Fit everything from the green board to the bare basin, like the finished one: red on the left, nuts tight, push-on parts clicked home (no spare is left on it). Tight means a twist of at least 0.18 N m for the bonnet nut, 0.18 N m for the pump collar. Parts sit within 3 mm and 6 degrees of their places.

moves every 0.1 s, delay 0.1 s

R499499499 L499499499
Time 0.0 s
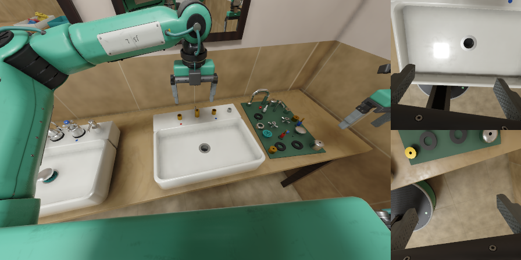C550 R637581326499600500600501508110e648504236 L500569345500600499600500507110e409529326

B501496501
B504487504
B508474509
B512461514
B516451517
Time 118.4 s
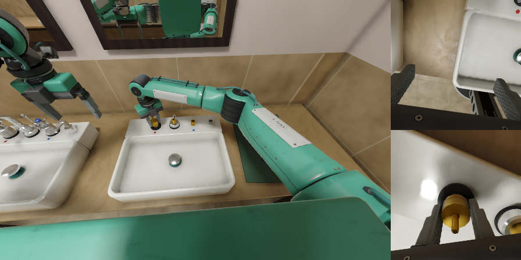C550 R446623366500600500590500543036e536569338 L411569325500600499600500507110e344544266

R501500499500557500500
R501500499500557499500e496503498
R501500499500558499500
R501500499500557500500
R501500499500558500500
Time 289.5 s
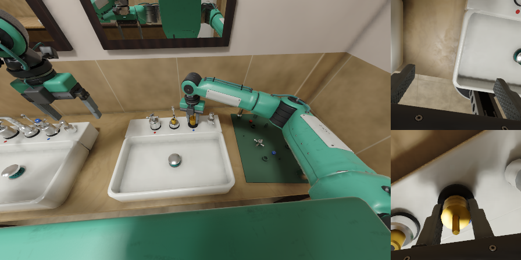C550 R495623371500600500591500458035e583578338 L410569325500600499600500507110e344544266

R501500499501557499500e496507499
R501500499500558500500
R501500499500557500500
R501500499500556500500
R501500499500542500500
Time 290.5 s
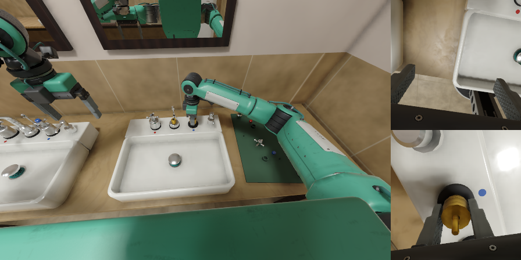C550 R496623371500600500492500400043e581584336 L410569325500600499600500507110e344544266

hold
hold
R501499498500495500500
R501499499500475500500
R501499499500455500500
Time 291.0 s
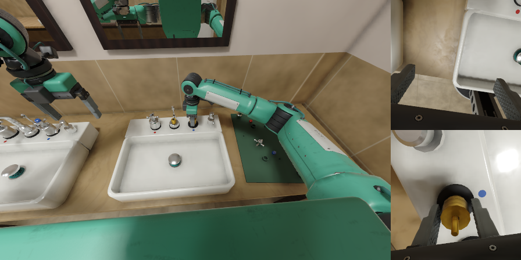C550 R495624371500600500506500400043e581583336 L410569325500600499600500507110e344544266

R501498499500445500500e502488503
R501498499500443500500
R501499500500443500500
R501499499499443500500
R501499499499443500500e502490502
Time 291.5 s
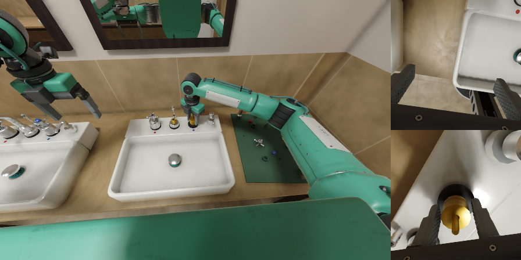C550 R495623371501600500588499453043e582578338 L410569325500600499600500507110e344544266

R502499499499443500500
R502499499499443500500
R501499499500443501500
R501499500500443501500e500491502
R501498499500443500500
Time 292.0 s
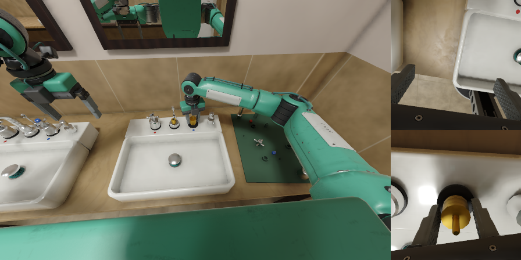C550 R496623371500600500586500551043e584574338 L410569325500600499600500507110e344544266

R501499499500443500500
R500499499499444500500
R501499499499443500500e498492502
R501499499500443500500
R501499499500444500500
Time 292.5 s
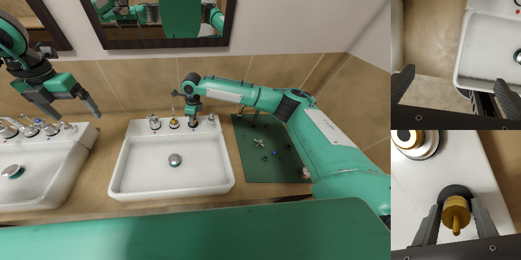C550 R496623371500600500501500600043e584570339 L410569325500600499600500507110e344544266

R501499499500442500500
R501499499500442500500
R501499499500443500500e500493501
R501499499500443500500
R501499499499443500500
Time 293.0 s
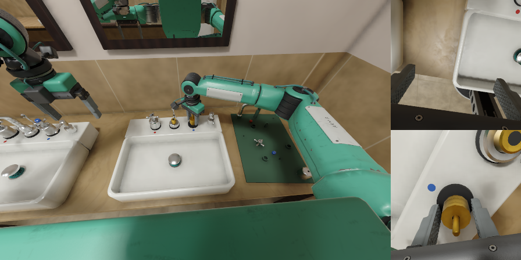C550 R496623371501600500415501552043e584567339 L410569325500600499600500507110e344544266

R501499499499443500500
R501498499500444500500e499494501
R501499499500443501500
R501499499500443500500
R501500499499444500500
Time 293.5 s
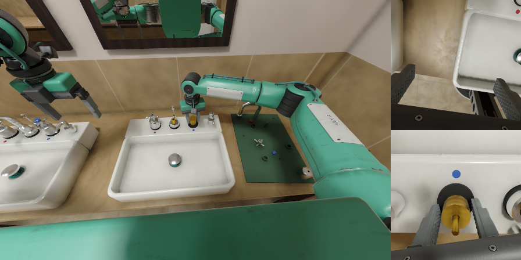C550 R496623371501600500411501455043e584565340 L410569325500600499600500507110e344543266

R501499499499448500500e498495501
R501499499500468501500
R501498499500487501500
R501499499500498500500
R501499500500500500489
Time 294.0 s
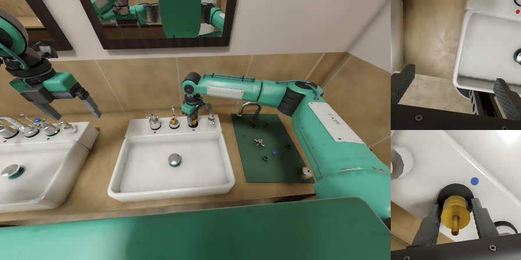C550 R496623371500600500444500417043e584563340 L410569325500600499600500507110e344543266

hold
R501499499
hold
R501499499500506500500
R501499499500526500500
R501499499501545500500
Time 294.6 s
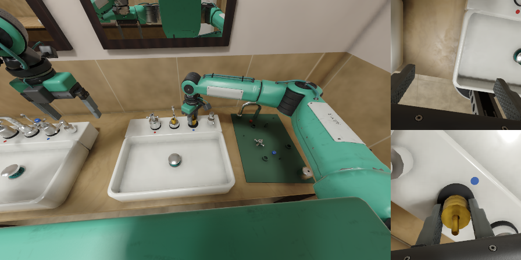C550 R496623371501600500438500422035e584564340 L410569325500600499600500507110e344543266

R501499499501554500500
R501499499501557500500e498503500
R501499499500557500500
R501499499500557500500
R501499499501557500500e498504500
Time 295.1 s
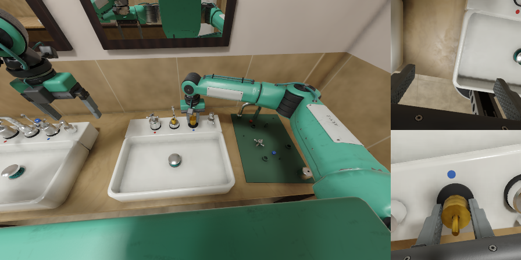C550 R496623371500600500400500508035e584567339 L410569325500600499600500507110e344544266

R501499499501558500500
R501499499500557500500
R501499499500557500500e497505500
R501499499500557500500
R501499499501557500500
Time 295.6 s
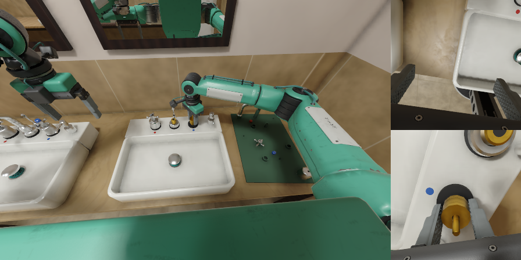C550 R495623371500600500456500590035e584569339 L410569325500600499600500507110e344544266

R501499499501557500500
R501500499501557500500e497505500
R501500499501558500500
R501500499501556500500
R501500499501556500500
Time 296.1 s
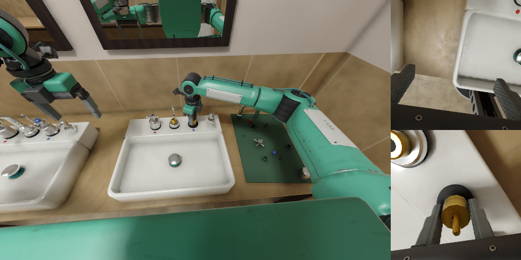C550 R496623371501600500555500584035e583572339 L410569325500600499600500507110e344544266

R501500499501557500500e498506499
R501500499501558500500
R501500499501558500500
R501500499500557500500e497508499
R501500499500557500500
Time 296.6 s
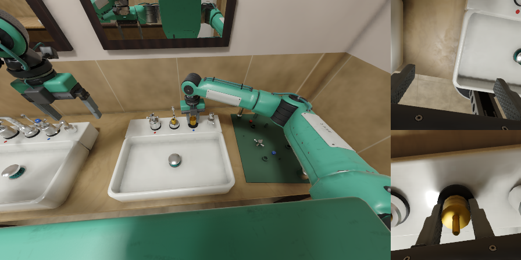C550 R495624371500600500600500497035e583576338 L410569325500600499600500507110e344544266

R501500499500558500500
R501500499501557500500
R501500499501557500500e496508499
R501500499501556500500
R501500499501558500500
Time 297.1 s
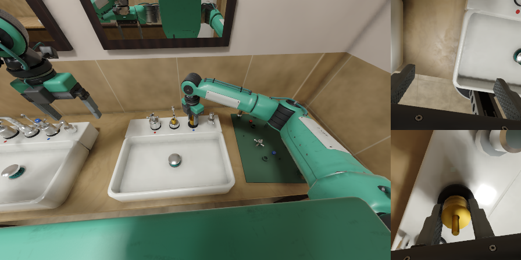C550 R495623371500600500549500413035e582581337 L410569325500600499600500507110e344544266

R501500499501552500500e497511497
R501500499500533500500
hold
hold
R501500499500500500510
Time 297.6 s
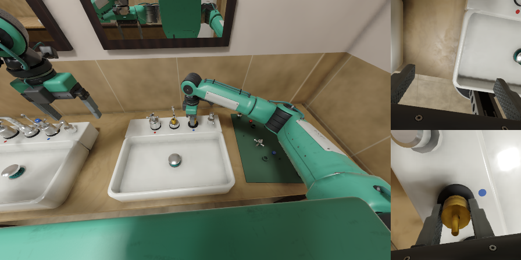C550 R495624371501600500491500400035e581584336 L410569325500600499600500507110e344544266

R501500499500500500508
hold
R501499499500486500500
R501499499500464501500
R501498499500449501500e503488503
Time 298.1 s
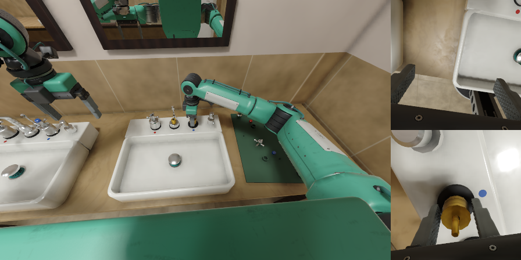C550 R495624371501600500505500400043e581583336 L410569325500600499600500507110e344544266

R501498499500445500500
R501499499500445500500
R501499499499444500500
R501499499499444500500e502490502
R501499499499444500500
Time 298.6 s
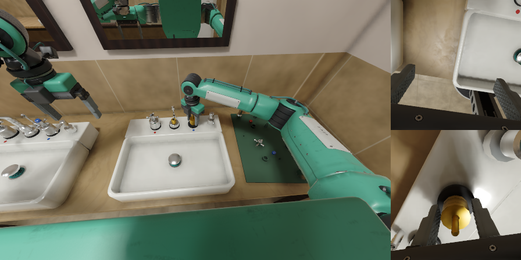C550 R495624371501600500586499449043e583577338 L410569325500600499600500507110e344544266

R502499499500444500500
R501499499500444500500
R501499499500444500500e500491502
R501498500499444500500
R501499500499445500500
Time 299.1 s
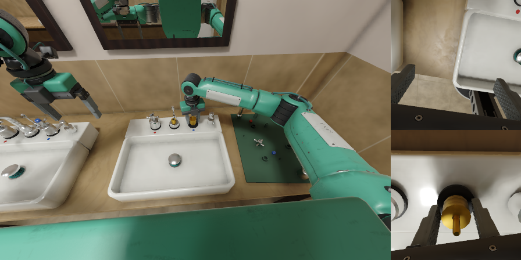C550 R496624371501600500588499547043e583573339 L410569325500600499600500507110e344544266

R501499499499445500500
R501499499500445500500e501493501
R501499499500444500500
R501499499500444500500
R501499499499444500500
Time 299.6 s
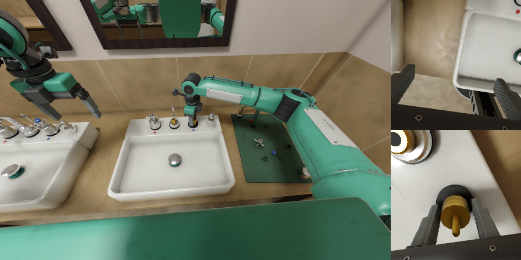C550 R496624371501600500509500600043e584570339 L410569325500600499600500507110e344544266

R501499499499444500500e499494501
R501499499500444500500
R501498499500444501500
R501499499499444500500e499495501
R501499499500444500500
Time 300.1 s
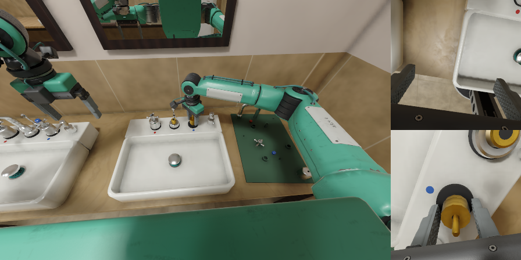C550 R496624371500600500420500560043e584567339 L410569325500600499600500507110e344544266

R501499499500445500500
R501499499500445500500e498495501
R501499499499444500500
R501499499500458500500
R501500499500479501500
